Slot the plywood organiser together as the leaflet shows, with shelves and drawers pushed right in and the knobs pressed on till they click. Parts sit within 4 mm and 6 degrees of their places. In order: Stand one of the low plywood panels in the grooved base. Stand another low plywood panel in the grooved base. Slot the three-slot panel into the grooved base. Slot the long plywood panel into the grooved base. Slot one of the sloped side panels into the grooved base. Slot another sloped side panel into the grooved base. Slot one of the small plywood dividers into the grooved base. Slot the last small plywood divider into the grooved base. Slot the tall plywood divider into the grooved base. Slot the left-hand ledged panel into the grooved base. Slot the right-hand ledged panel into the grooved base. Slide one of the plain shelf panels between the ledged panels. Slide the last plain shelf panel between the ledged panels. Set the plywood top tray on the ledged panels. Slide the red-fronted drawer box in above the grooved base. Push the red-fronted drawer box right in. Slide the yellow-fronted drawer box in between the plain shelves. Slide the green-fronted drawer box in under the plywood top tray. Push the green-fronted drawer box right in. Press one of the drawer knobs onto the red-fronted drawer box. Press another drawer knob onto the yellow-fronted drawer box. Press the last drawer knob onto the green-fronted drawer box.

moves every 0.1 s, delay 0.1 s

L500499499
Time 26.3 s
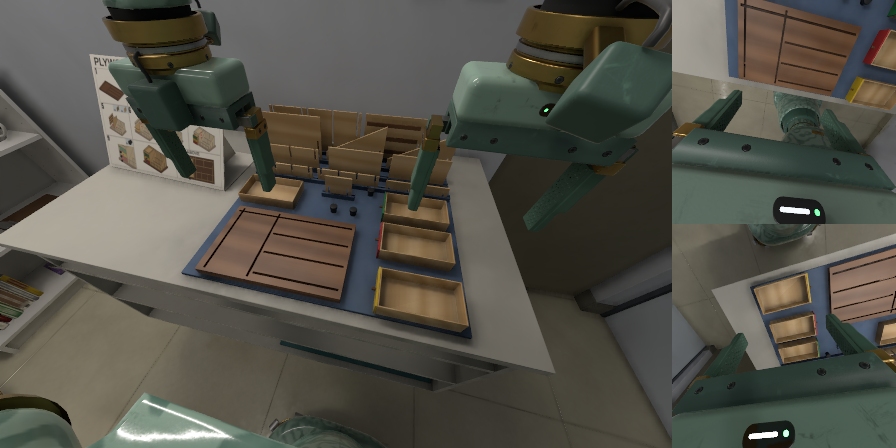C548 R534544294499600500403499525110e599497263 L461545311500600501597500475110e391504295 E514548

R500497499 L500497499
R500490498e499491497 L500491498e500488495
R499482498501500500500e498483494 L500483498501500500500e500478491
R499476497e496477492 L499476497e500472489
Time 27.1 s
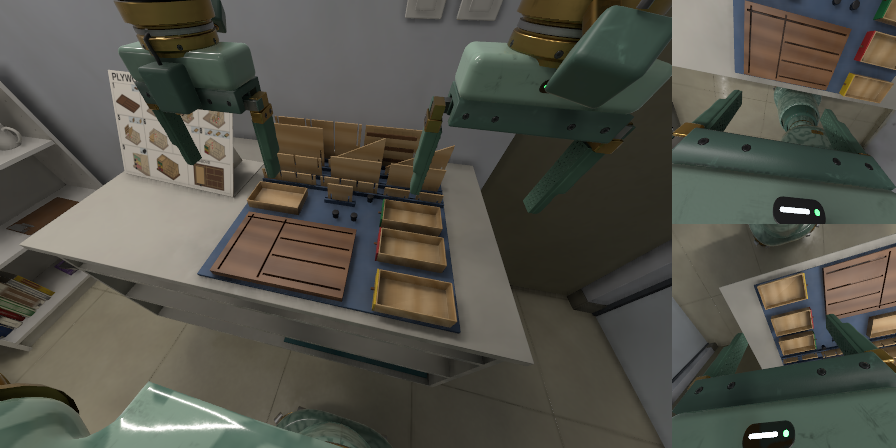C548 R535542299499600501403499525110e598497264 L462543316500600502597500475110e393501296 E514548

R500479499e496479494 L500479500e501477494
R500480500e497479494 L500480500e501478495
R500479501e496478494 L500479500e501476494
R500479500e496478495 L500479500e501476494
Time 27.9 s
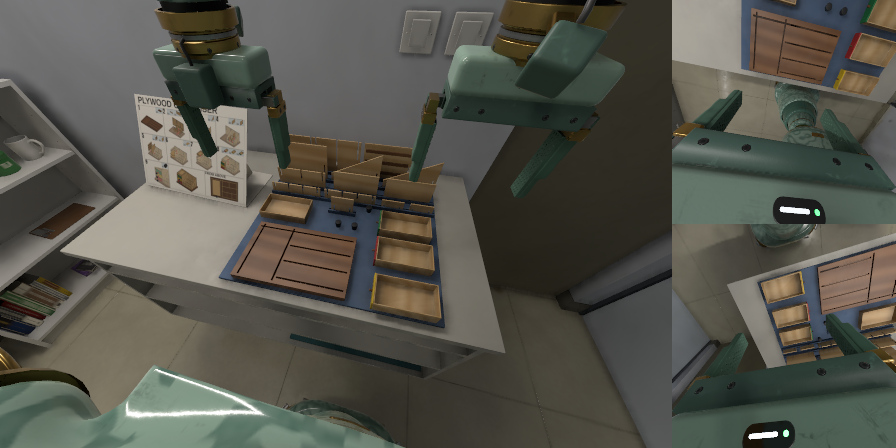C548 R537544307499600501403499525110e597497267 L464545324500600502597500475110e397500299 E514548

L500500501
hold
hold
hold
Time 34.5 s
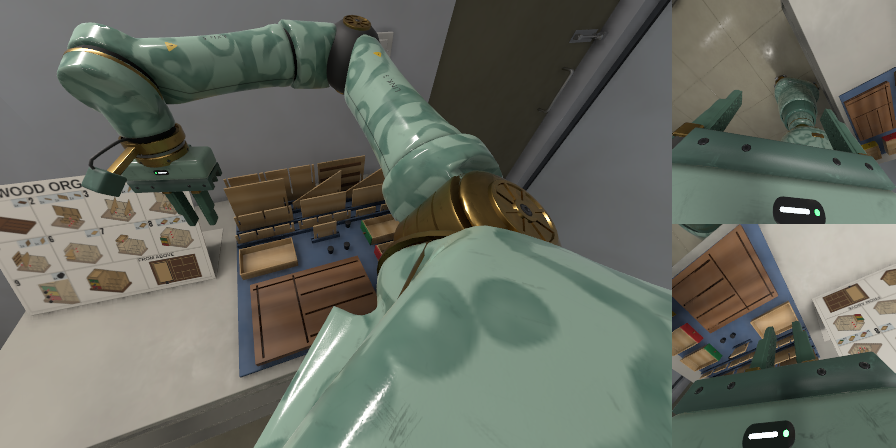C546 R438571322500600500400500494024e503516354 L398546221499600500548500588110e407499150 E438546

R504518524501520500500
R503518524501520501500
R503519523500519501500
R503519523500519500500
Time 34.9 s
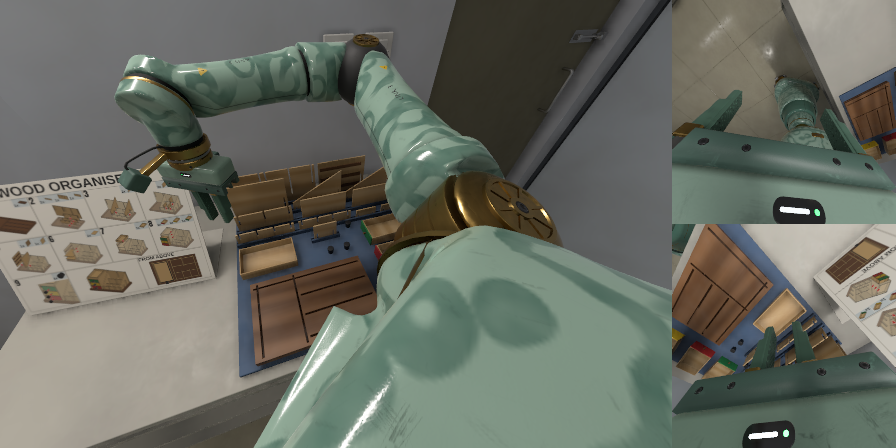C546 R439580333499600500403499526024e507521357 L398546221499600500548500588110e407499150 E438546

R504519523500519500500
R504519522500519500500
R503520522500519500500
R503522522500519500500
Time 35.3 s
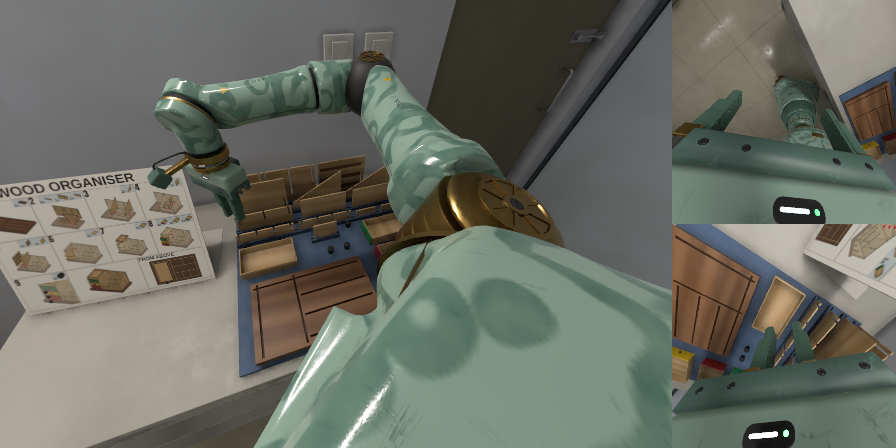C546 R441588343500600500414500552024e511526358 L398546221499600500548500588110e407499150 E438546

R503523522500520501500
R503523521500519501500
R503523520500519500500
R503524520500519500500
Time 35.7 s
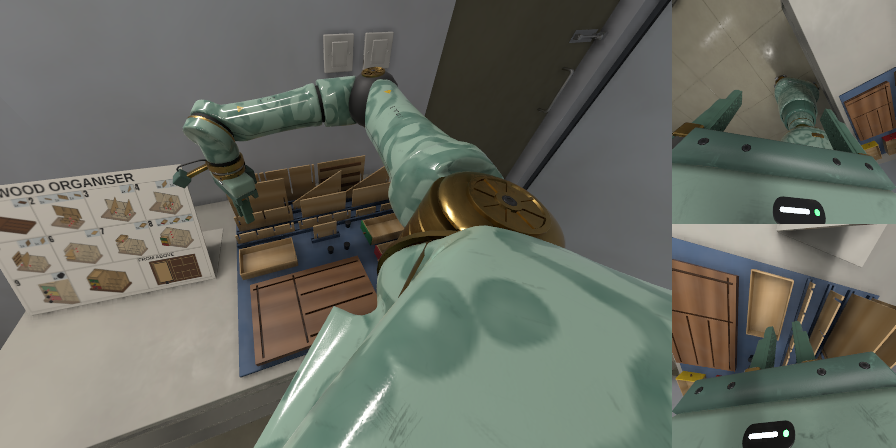C546 R442597351499600500430500571024e513532360 L398546221499600500548500588110e407499150 E438546

R502526519501519500500
R502528517501519500500
R502529515500519500500
R501528513500517500500
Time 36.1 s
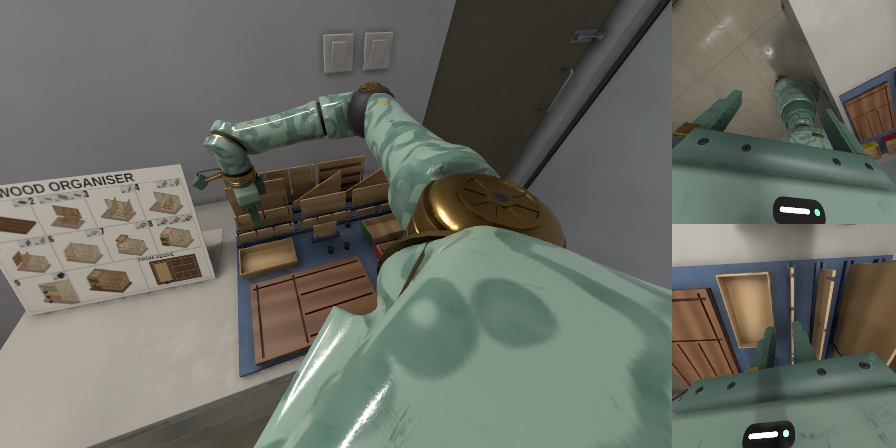C546 R443610360500600500456500590024e514537360 L398546221499600500548500588110e407499150 E438546

R501523508500511501500
R500516503500506501500
R501508501
hold
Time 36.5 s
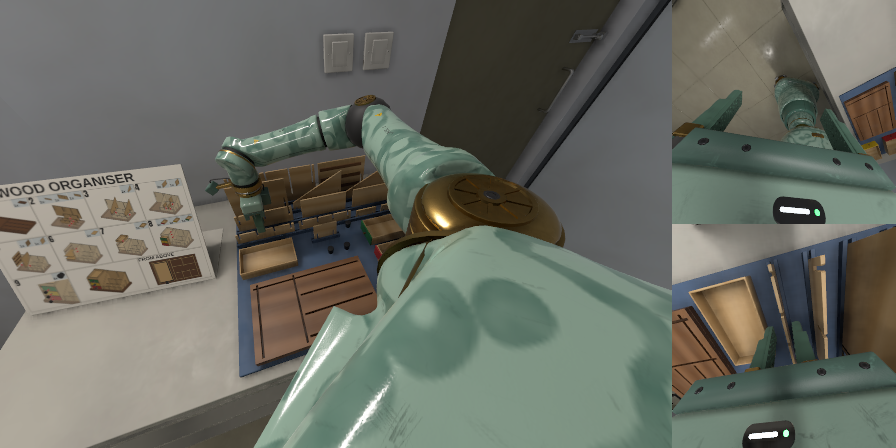C546 R444619363500600500469500595024e513542360 L398546221499600500548500588110e407499150 E438546

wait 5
R500499499
hold
hold
R500499500
hold
R501500500
R502504501
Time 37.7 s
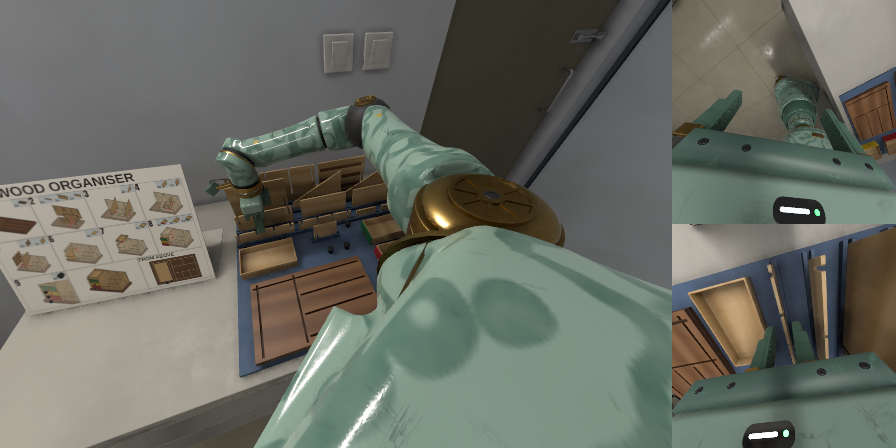C546 R444619363499600500469500595024e513543360 L398546221499600500548500588110e407499150 E438546

R504509502
R505515502
R504518501501500500500
R502517501
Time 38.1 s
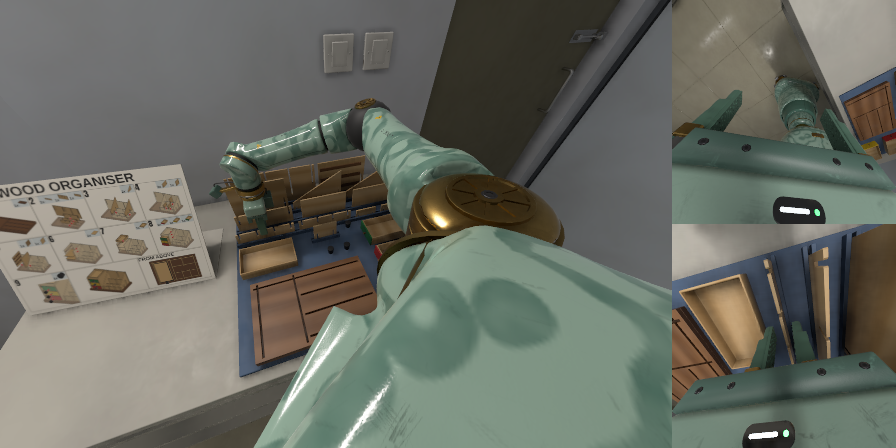C546 R445622363500600500469500595024e513544360 L398546221499600500548500588110e407499150 E438546

R501513500
hold
R500502500
hold
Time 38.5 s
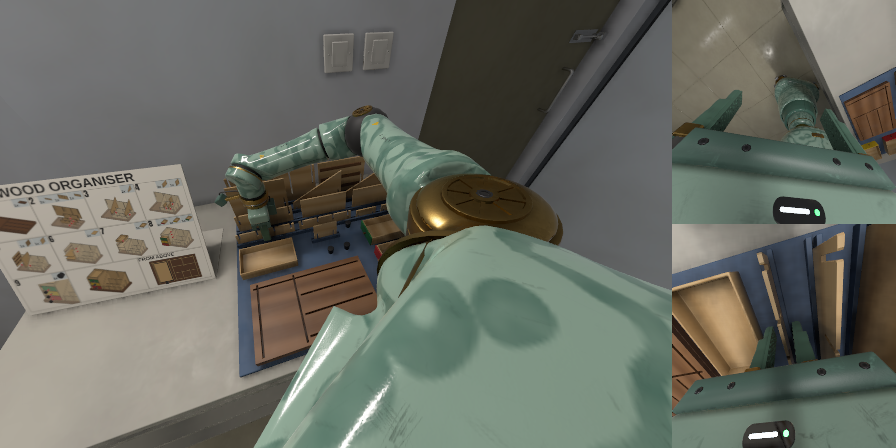C546 R445628363500600501469499595024e513547359 L398546221499600500548500588110e407499150 E438546

R500499500500500500476
hold
R501499499
hold
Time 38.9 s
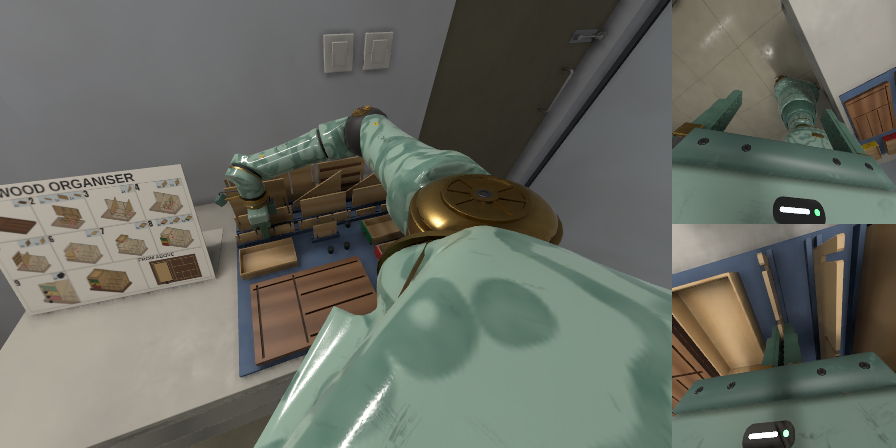C546 R445628363500600501469499595003e513547359 L398546221499600500548500588110e407499150 E438546

hold
hold
R500491500
R500482500
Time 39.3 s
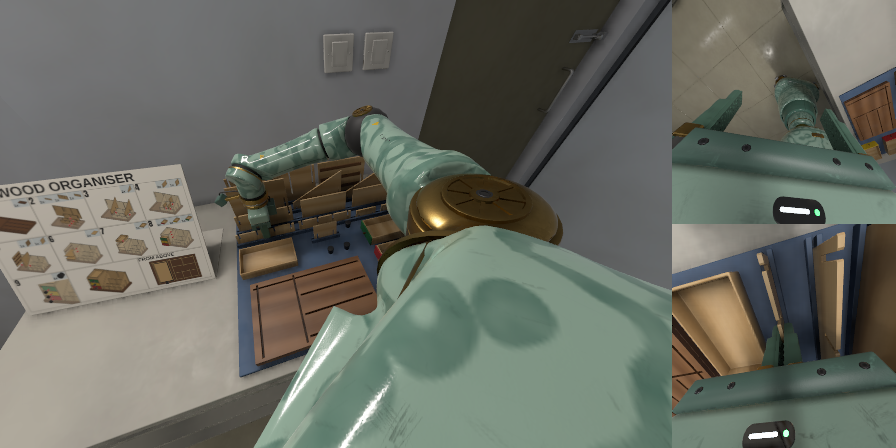C546 R445628363500600501469499595003e513547359 L398546221499600500548500588110e407499150 E438546

R501477498
R501476493
R500478478500501500500
R500481463
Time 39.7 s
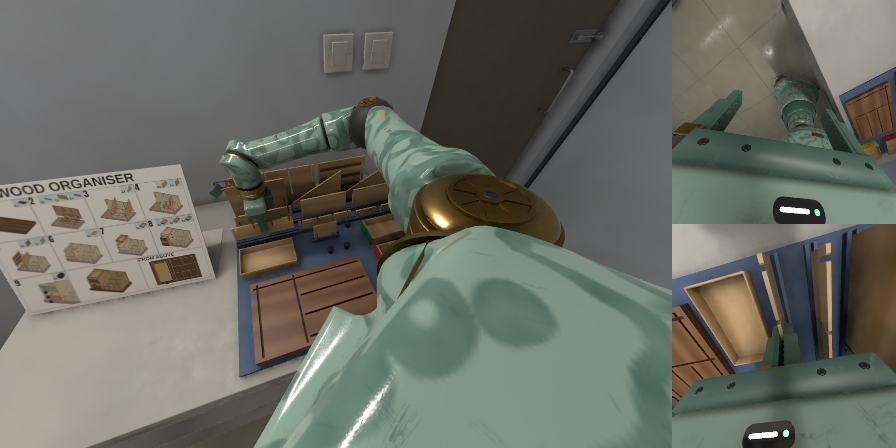C546 R445618361499600501469499595003e515543360 L398546221499600500548500588110e407499150 E438546

R501486451499501500500
R502491448499501500500
R502497456e489497498
R501500469
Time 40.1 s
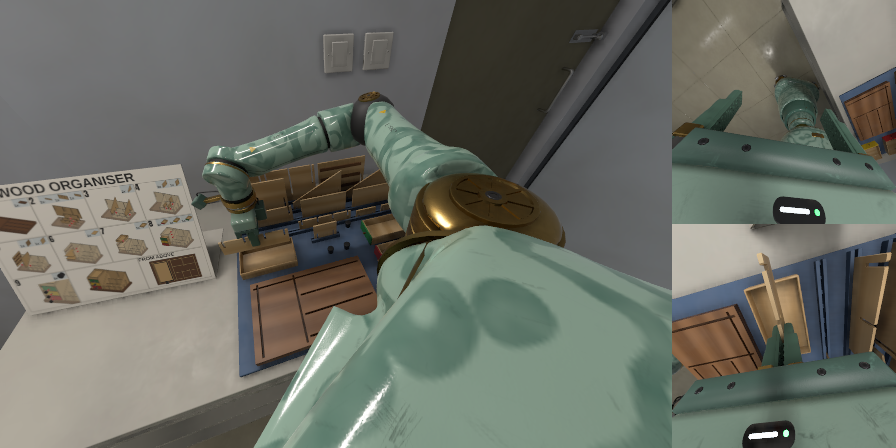C546 R445613342499600501471499596003e514541360 L398546221499600500548500588110e407499150 E438546

R501500484
R501500494
hold
hold
hold
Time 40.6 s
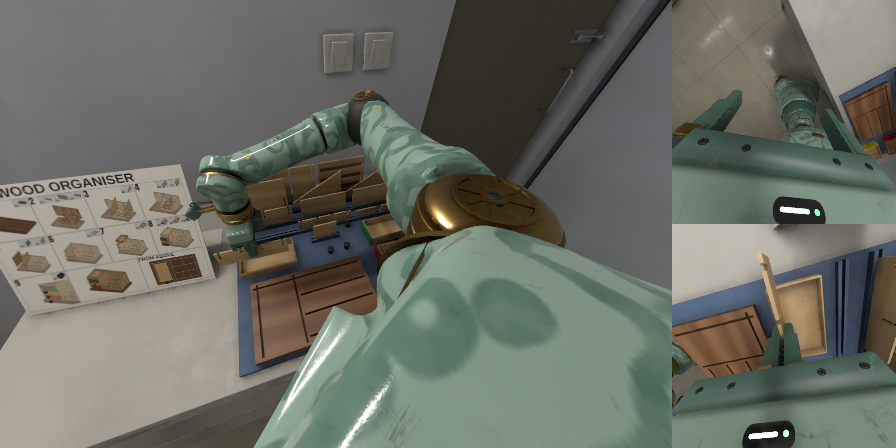C546 R445614336499600500471500596003e512541359 L398546221499600500548500588110e407499150 E438546

B494498501
B483494501
B471489501
B462485502
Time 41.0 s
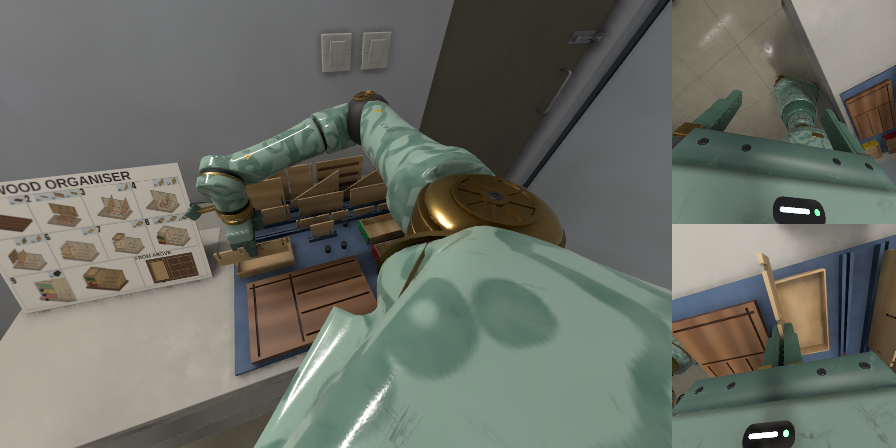C546 R446614336499600500471500596003e511541360 L398547221500600500548500588110e406499150 E438546

B453482503
B447479503
B444478502
B444479502
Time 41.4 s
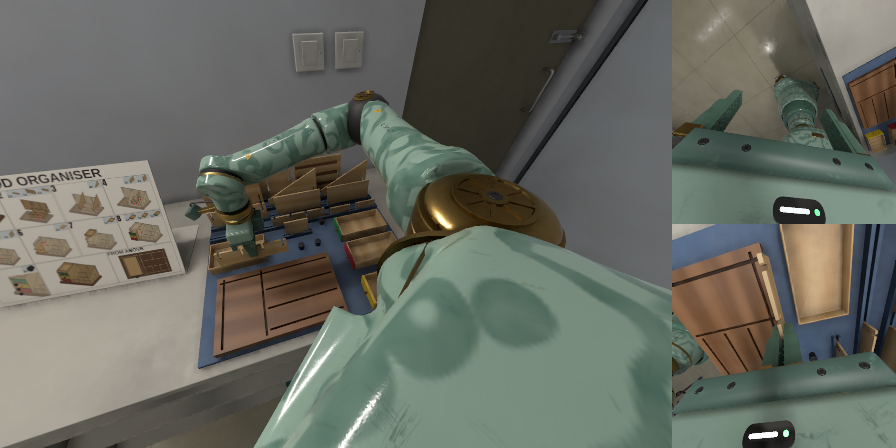C546 R446614336499600500471500596003e509541360 L398547221500600500548500588110e404499150 E438546

B447480502
B453482503
B462485502
B471489501
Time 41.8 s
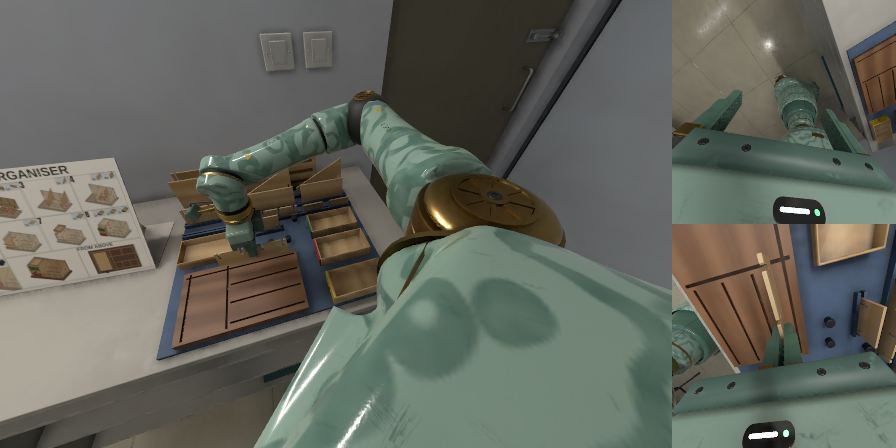C546 R445614336499600500471500596003e509541360 L398546221499600500548500588110e404499150 E438546

B483493501
hold
R498500500500501499500
hold
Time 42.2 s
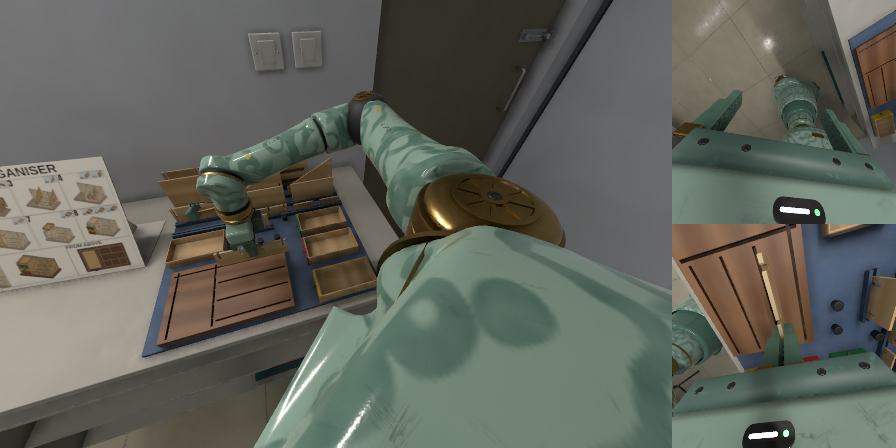C546 R445614336499600500471500596003e512541360 L398546221499600500548500588110e406499150 E438546

R501499500500500500500
R502499500
hold
hold
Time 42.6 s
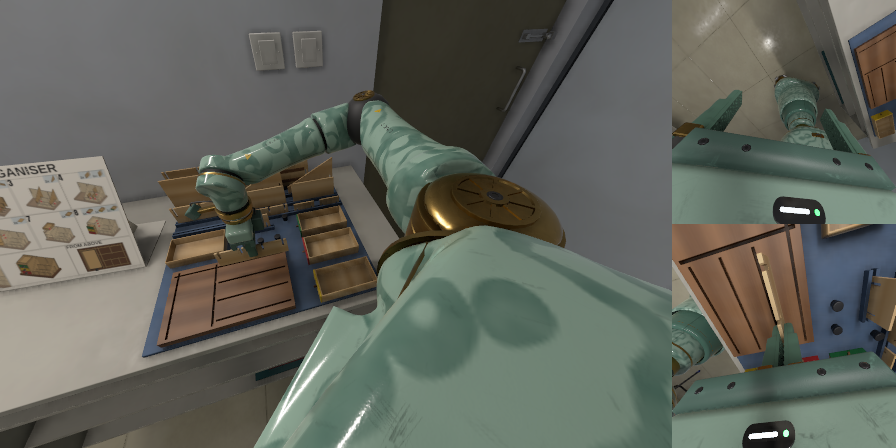C546 R445614336499600500471500596003e512541360 L398546221499600500548500588110e406499150 E438546

hold
hold
R501500494
R501502486
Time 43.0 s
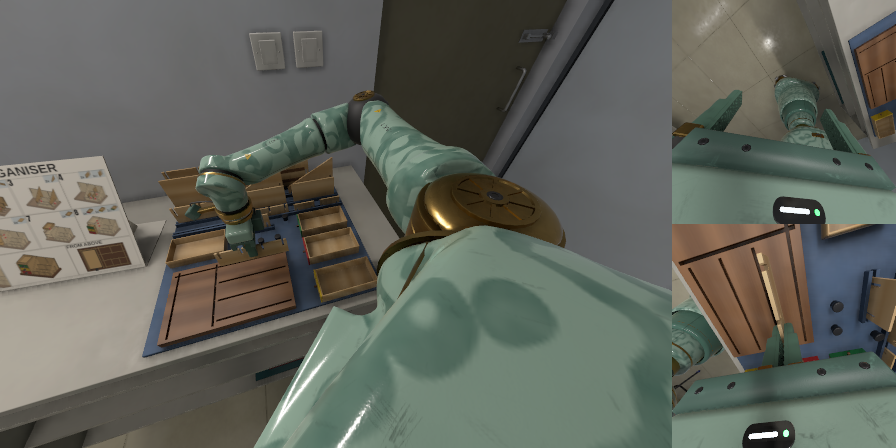C546 R445614336499600500471500596003e512541360 L398546221499600500548500588110e407499150 E438546

R501505475
R501508467
R502512465500499499500
R502515470
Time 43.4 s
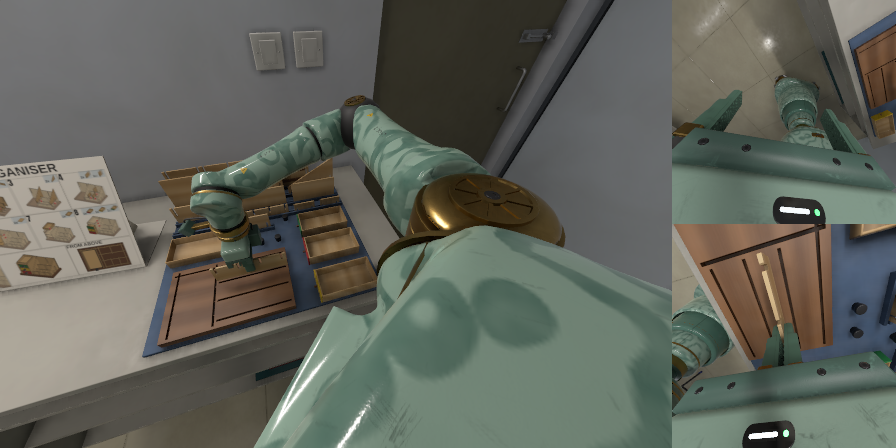C546 R446616325499600500471500596003e508542359 L398546221499600500548500588110e407499150 E438546

R501515481
R500512492
R501506498
hold
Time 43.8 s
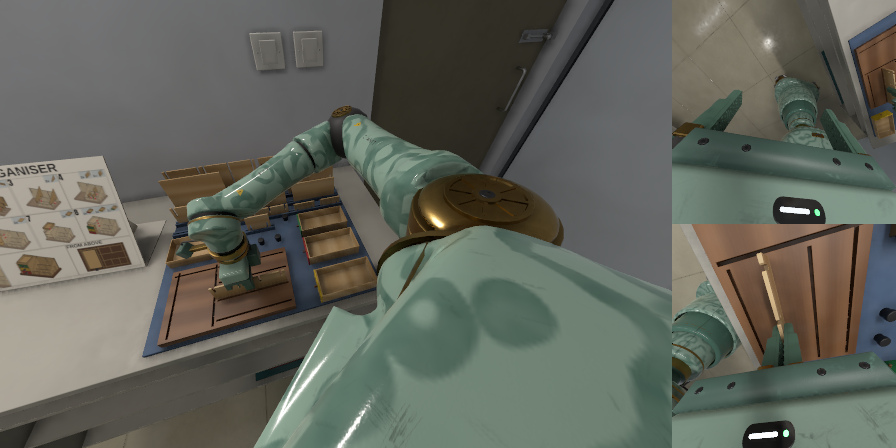C546 R446622318500600500471500596003e503546357 L398546221499600500548500588110e407499150 E438546

R500500500501500500500
hold
R500499500
hold
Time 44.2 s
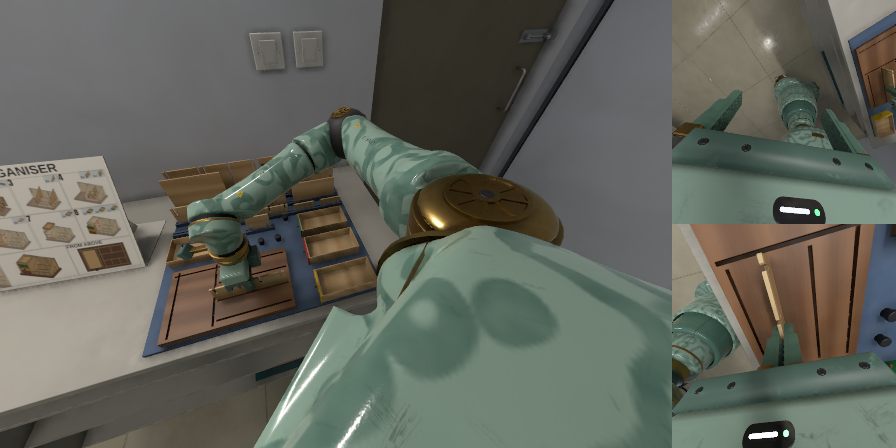C546 R446623318500600501471499596003e503546357 L398546221499600500548500588110e407499150 E438546

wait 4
R501500500
hold
hold
hold
R501500500500500499500
R502500500500500498500
R501501500501500498500
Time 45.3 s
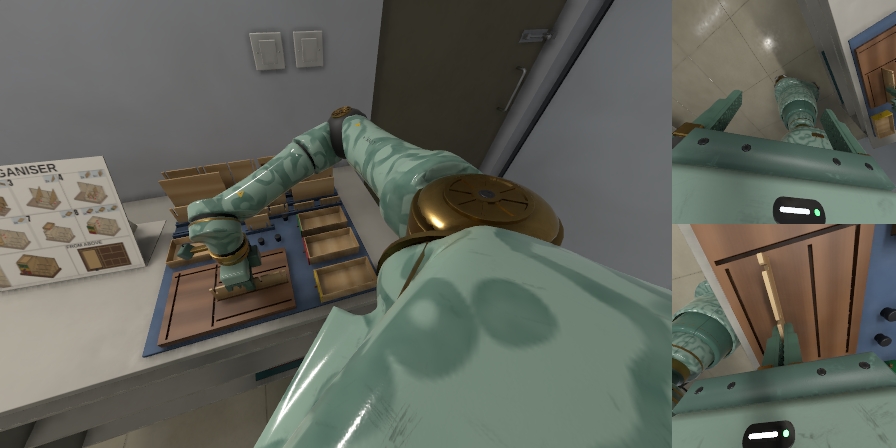C546 R446623318501600501471500596003e503546357 L398546221499600500548500588110e407499150 E438546

R501502500
R500502499
R500502499
R499502499
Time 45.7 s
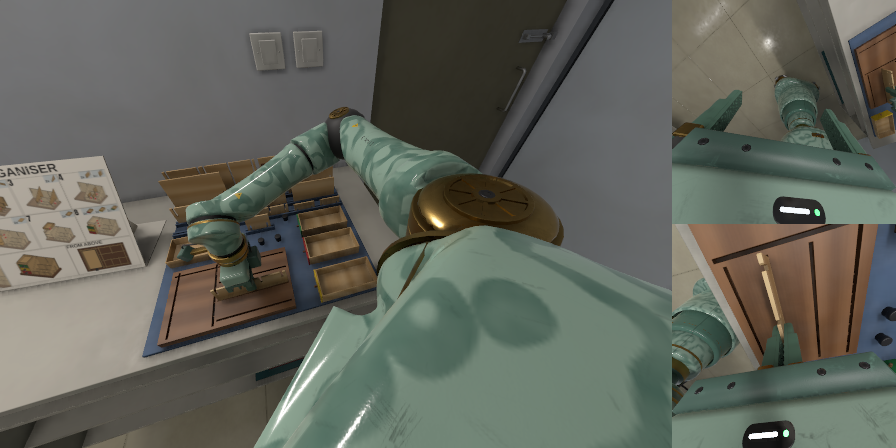C546 R447623318502600501471499596003e502547357 L398546221499600500548500588110e407499150 E438546

R499501500
R499501500499500502500
R500502500
R501502500499500502500
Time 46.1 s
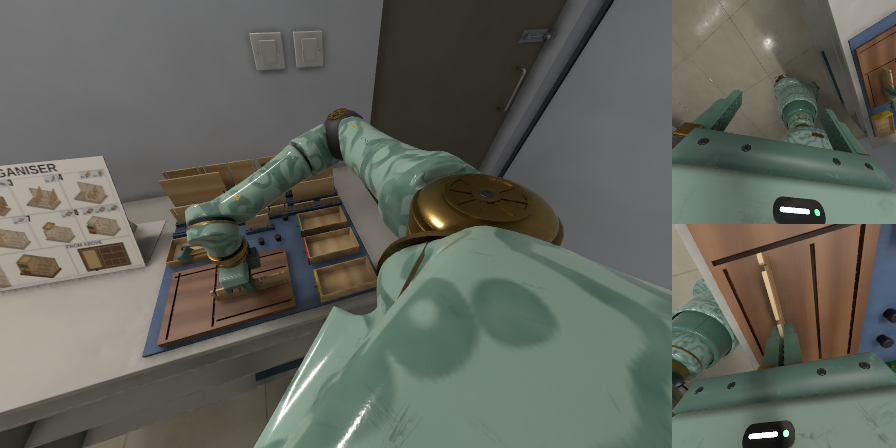C546 R446624318502600501471500596003e502547356 L398546221499600500548500588110e407499150 E438546

R501503500
R501504500500500501500
R501503500
R501502500
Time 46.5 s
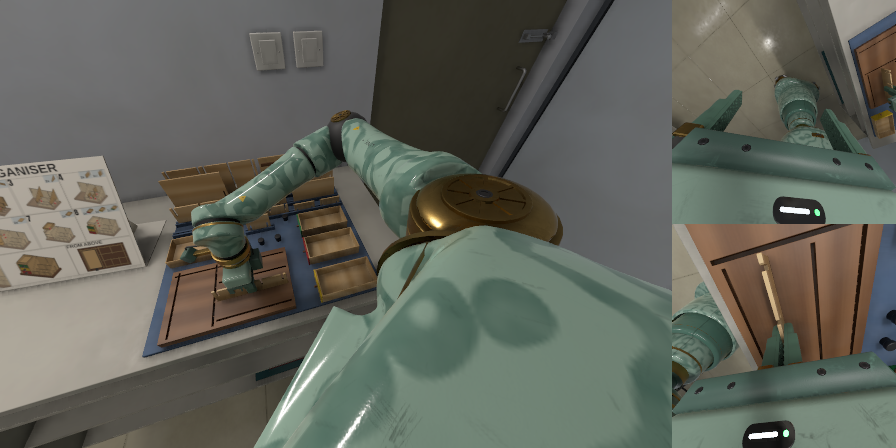C546 R446626318500600500471500596003e503548357 L398546221499600500548500588110e407499150 E438546

hold
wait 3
R501501500500500500515
hold
hold
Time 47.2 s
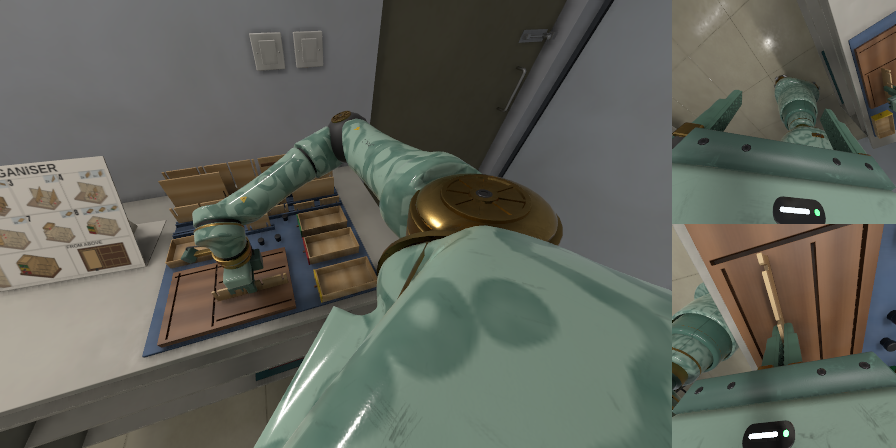C546 R446626318499600500471500596005e503548357 L398546221499600500548500588110e407499150 E438546

R500500500
hold
hold
R501491500
R501481501
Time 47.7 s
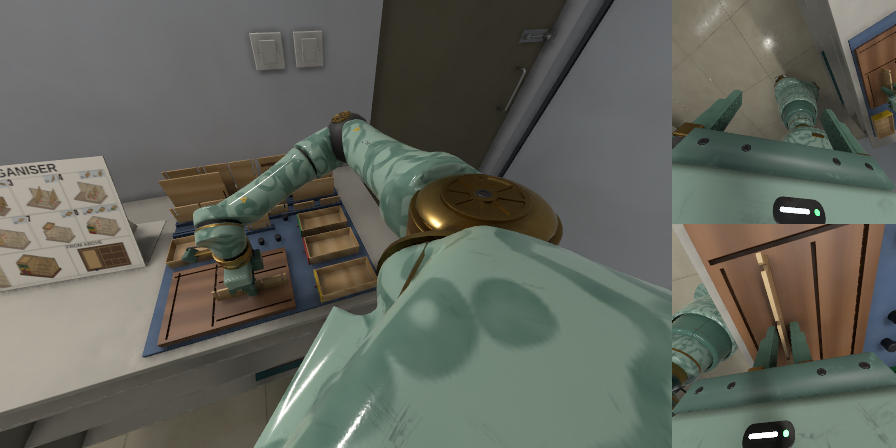C546 R446626318500600500471500596018e503548357 L398546221499600500548500588110e407499150 E438546

R499473505
R497470512
R494473526
R491478540500500499506
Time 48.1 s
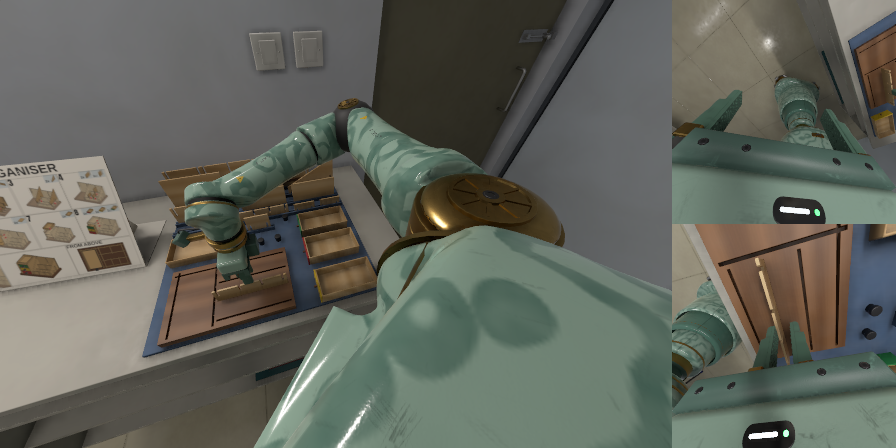C546 R445615322499600500471500596018e505543358 L398546221499600500548500588110e407499150 E438546

R489484548
R488489550500500500500
R489493551
R490495551
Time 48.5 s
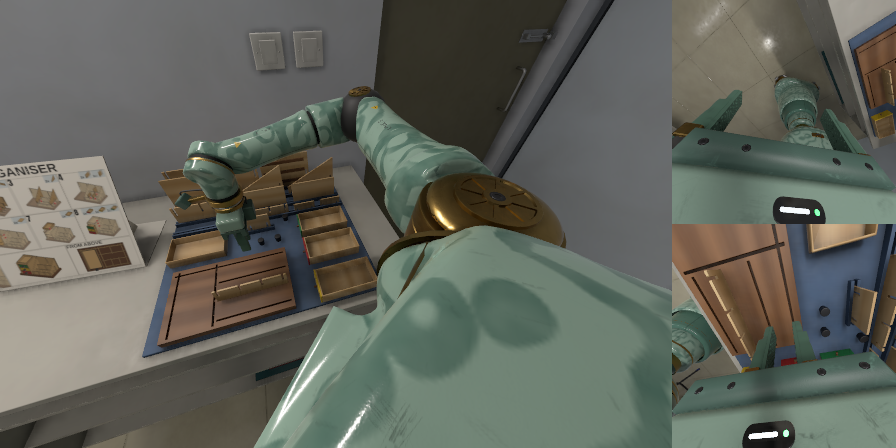C546 R441609339500600500471500596024e509539359 L398546221499600500548500588110e407499150 E438546

R491499552
R491503551
R492506552
R494510551
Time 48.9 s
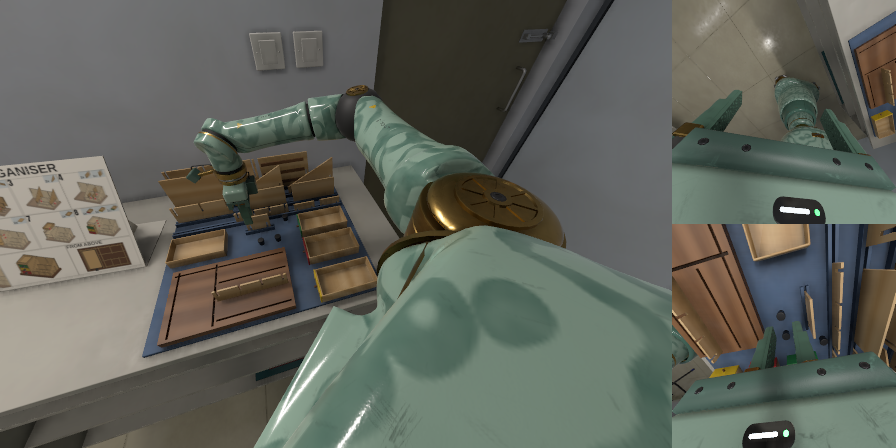C546 R438608361500600500471500596024e508538359 L398546221499600500548500588110e407499150 E438546

R497515549
R498519544501500501500
R499519530
R500516515
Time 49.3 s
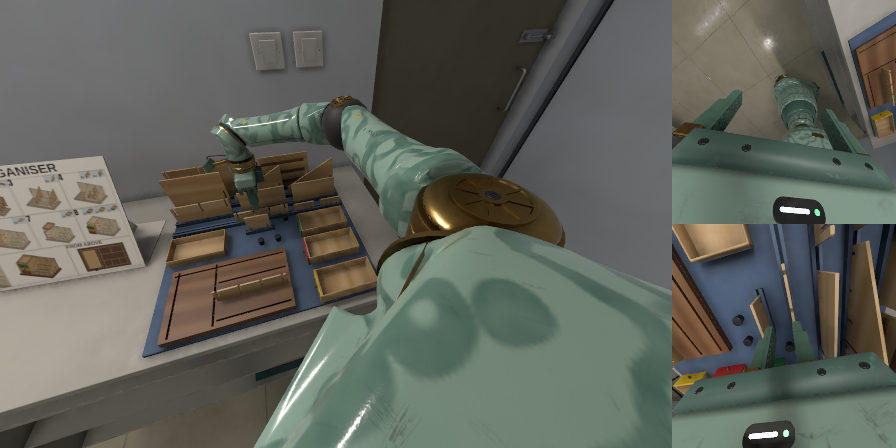C546 R436615383500600500471500596024e502542357 L398546221499600500548500588110e407499150 E438546

R500509505
hold
R500500500
hold
hold
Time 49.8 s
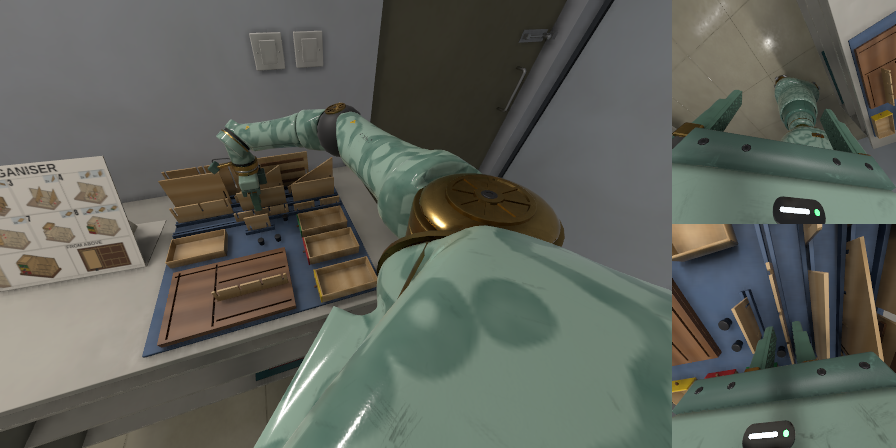C546 R436619386500600501471499596024e500545356 L398546221499600500548500588110e407499150 E438546

R502504500
R503510500501500500500
R504516501
R503520501501500499500
R502518500
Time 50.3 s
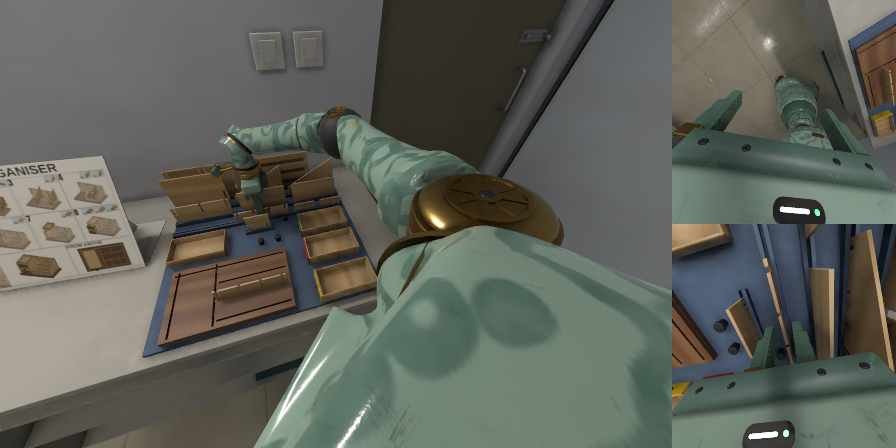C546 R437622386500600501471499596024e500546356 L398546221499600500548500588110e407499150 E438546

R501514499
R500506500
hold
hold
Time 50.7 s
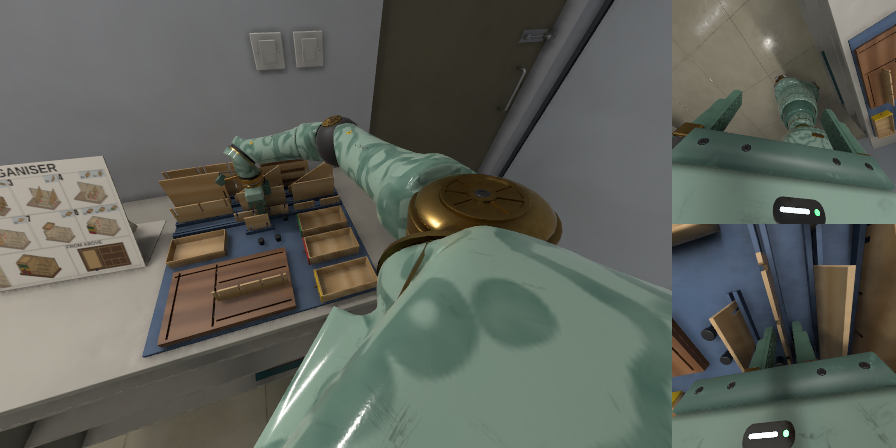C546 R438628386501600502471498596024e499550355 L398546221499600500548500588110e407499150 E438546

R501500499500500500476
hold
hold
hold
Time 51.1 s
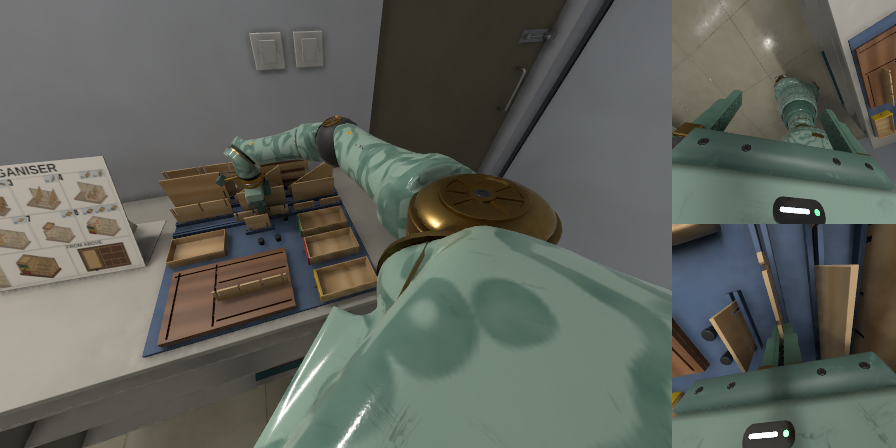C546 R438629386501600502471498596003e499550355 L398546221499600500548500588110e407499150 E438546

hold
hold
R500490500
R500481500
R500472499
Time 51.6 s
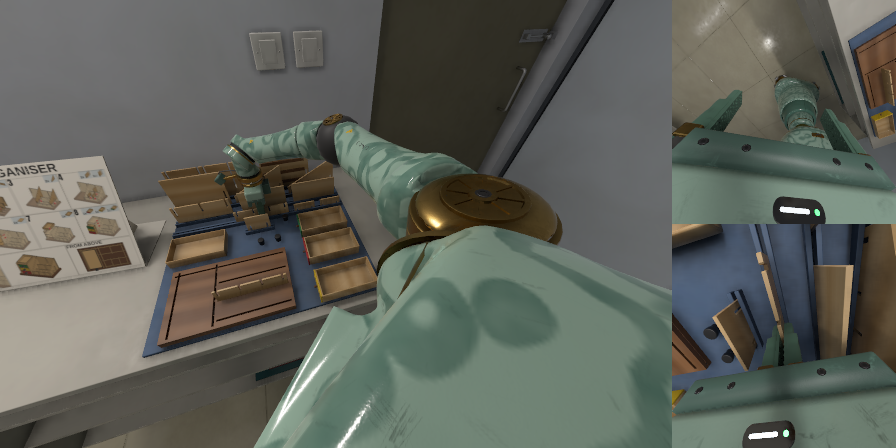C546 R438626386501600502471499596003e499549355 L398546221499600500548500588110e407499150 E438546

R501467494
R504464479
R507466463
R509472452
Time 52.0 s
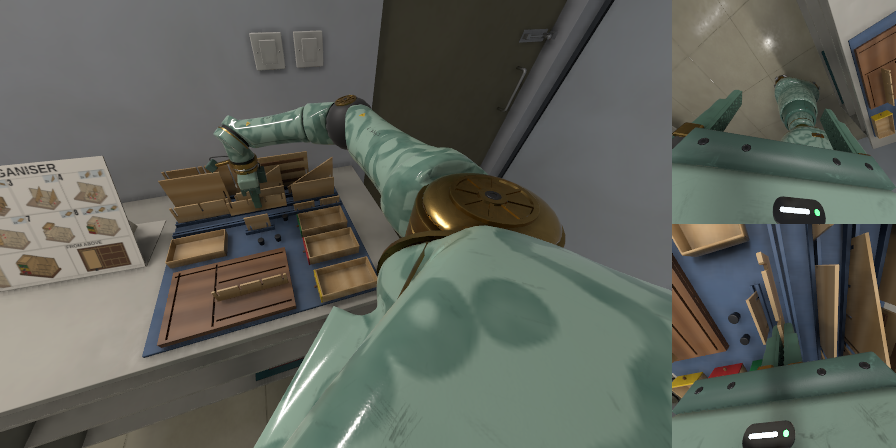C546 R438613380500600502471498596003e504542357 L398546221499600500548500588110e407499150 E438546

R510480447
R510487444
R510492442
R511497441e502496500
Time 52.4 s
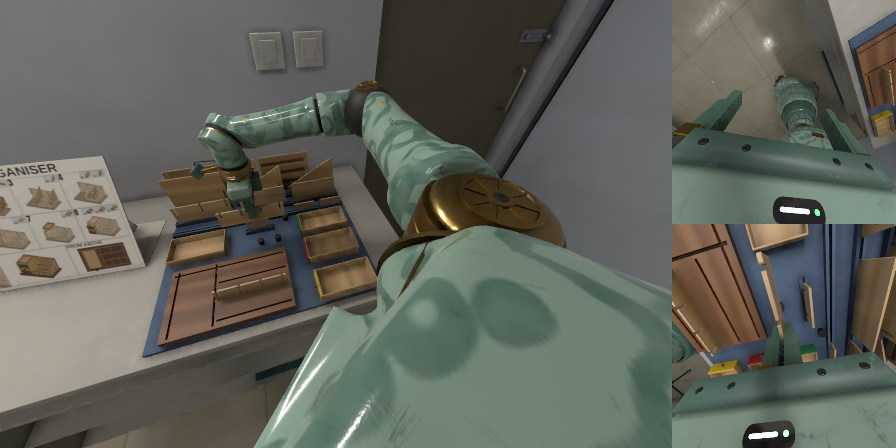C546 R441605361500600502471498596003e512537360 L398546221499600500548500588110e407499150 E438546

R511500442498500499500
R510505442
R510509442
R510514443
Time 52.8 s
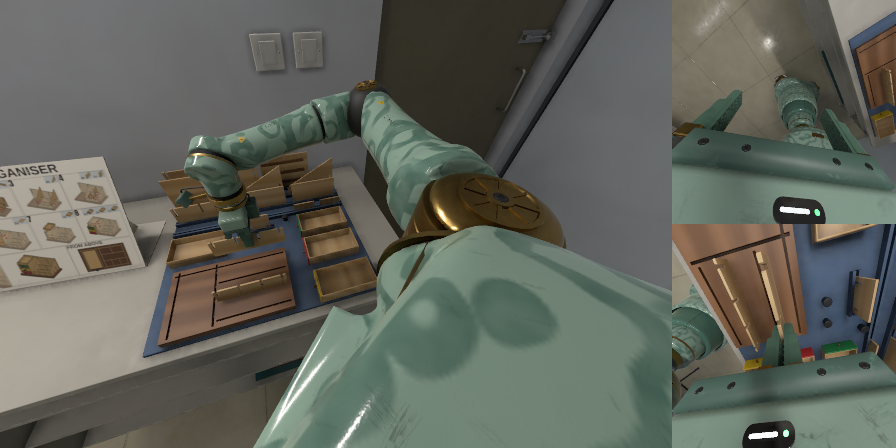C546 R445606334500600501471499596003e512537360 L397547221499600500548500588110e406499150 E438546

R510519445
R509526448
R508530454
R505529469500500501500
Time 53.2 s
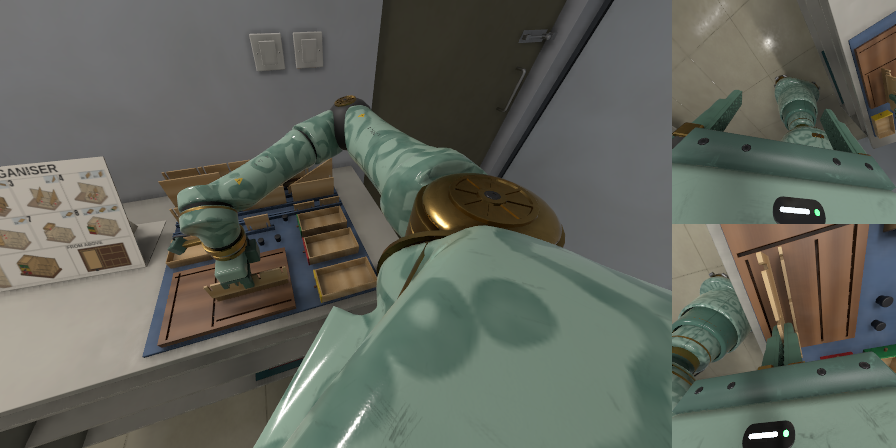C546 R449615312501600501471500596003e504542357 L397547221499600500548500588110e406499150 E438546

R503524484
R502514494
R501505498
hold
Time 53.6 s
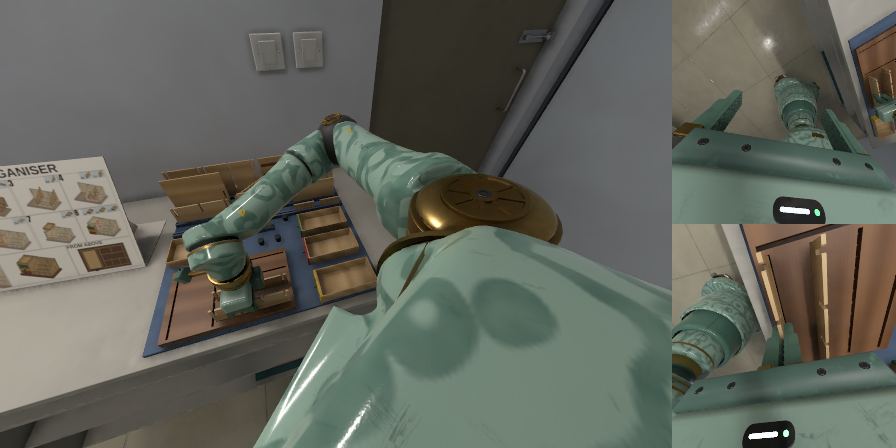C546 R450623305500600501471499596003e499549355 L397547221499600500548500588110e406499150 E438546

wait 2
R500499501500500499500
R500500502500500497500
R500501501
R500502500
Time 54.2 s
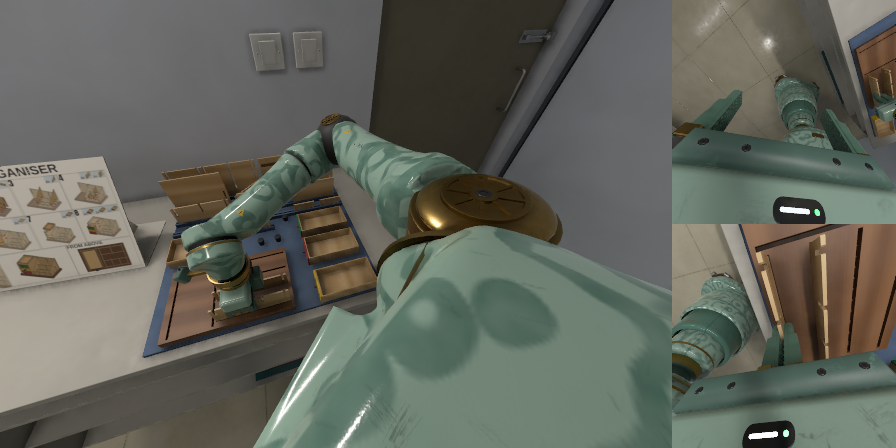C546 R450623306501600501471500596003e498549355 L397547221499600500548500588110e406499150 E438546

R500502499
R500502499
R499502499
R498501500499500501500
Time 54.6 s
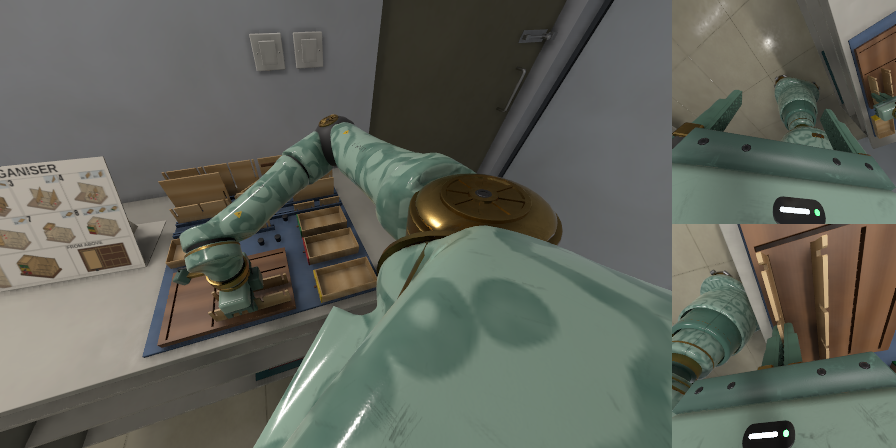C546 R450624306502600501471500596003e497549355 L397547221499600500548500588110e406499150 E438546

R499501500499500502500
R499501500499500503500
R500502500
R500503500
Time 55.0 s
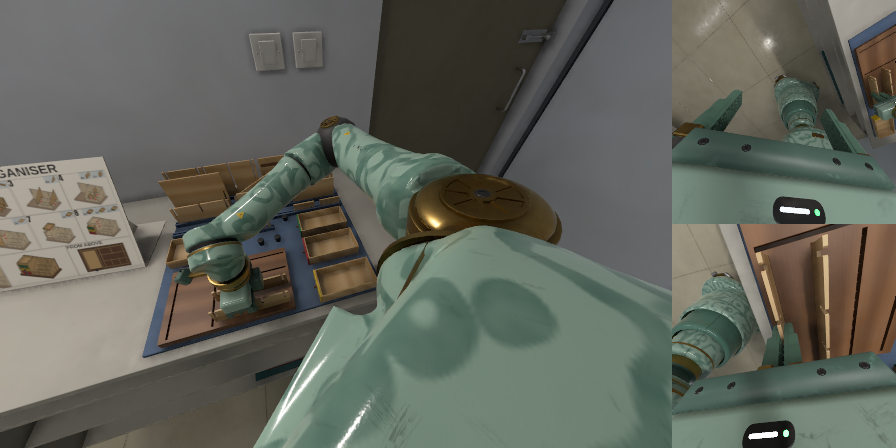C546 R450625306501600500471501596003e498550355 L397547221499600500548500588110e406499150 E438546

R500504500500500501500
R500503500
R500502500
hold
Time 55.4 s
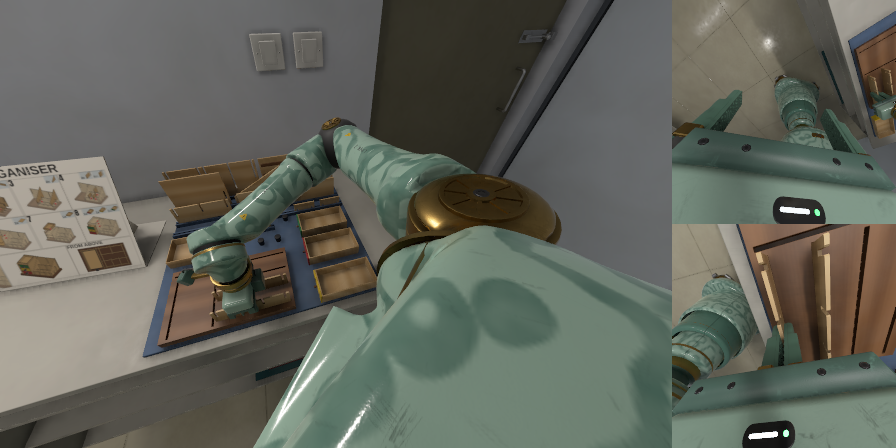C546 R450626306500600500471500596003e499551355 L397547221499600500548500588110e406500150 E438546

hold
hold
hold
R500502500500500501515
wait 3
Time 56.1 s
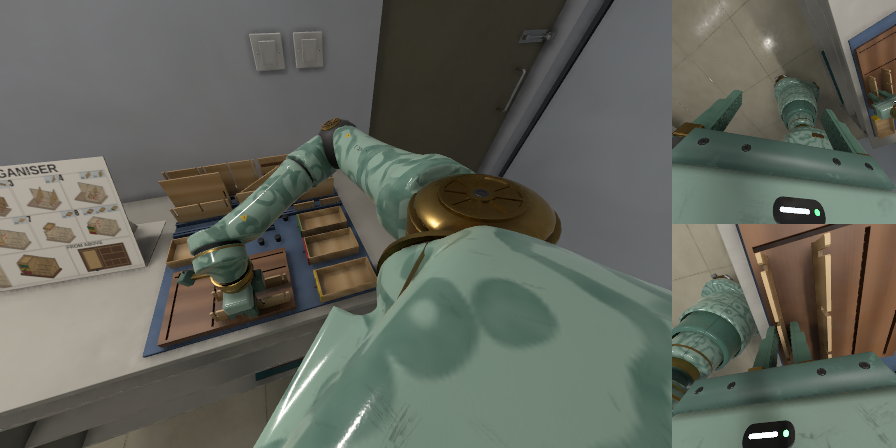C546 R450627306499600500470500596018e499551355 L397547221499600500548500588110e406500150 E438546

hold
hold
R501492500
R500484500
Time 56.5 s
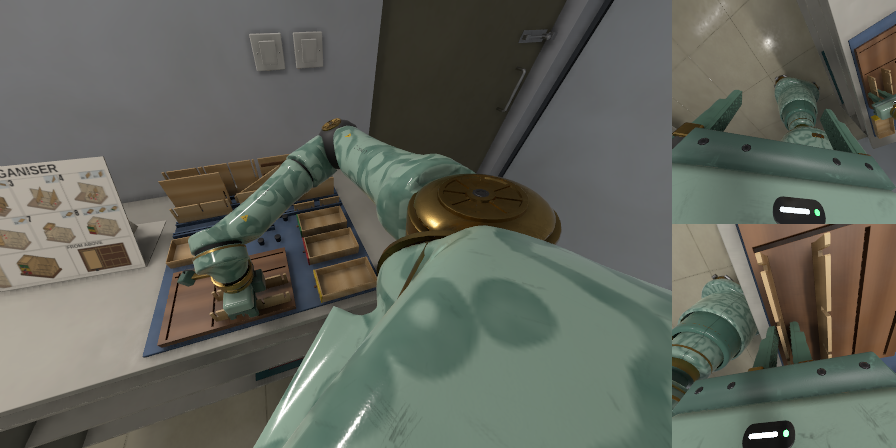C546 R450627306499600500471500596018e499551355 L397547221499600500548500588110e406499150 E438546

R498474502
R495470506
R486472517499500499500
R477477527498500498500
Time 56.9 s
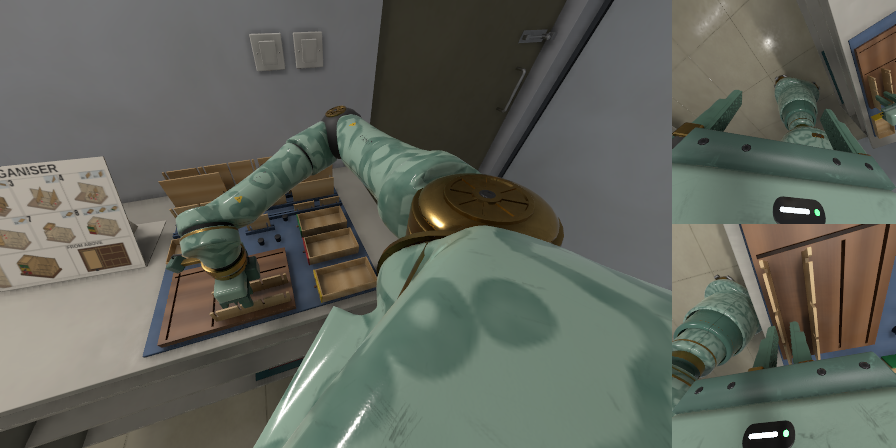C546 R448616308499600499470500596018e500546356 L397547221499600500548500588110e406499150 E438546

R472483533
R471488536499500498506
R471490537499500498500
R472492535
